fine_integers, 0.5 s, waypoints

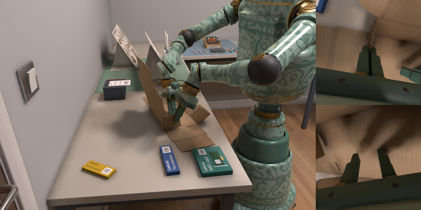R 493 -1 822, -2 36 -93, 7 -93 -36, 35. L 512 118 856, 46 3 -89, 7 -100 0, 2. Base. Camera 781 1018 1370, -19 -88 -43, -97 23 -4
49338,-62,82191,-27712,-958,123,3507,51197,11825,85595,-30330,-998,-7386,228,0,0,0

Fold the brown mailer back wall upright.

49518,-116,81187,-27643,-949,201,3582,51151,11630,83595,-30508,-803,-6947,24,51,19,3
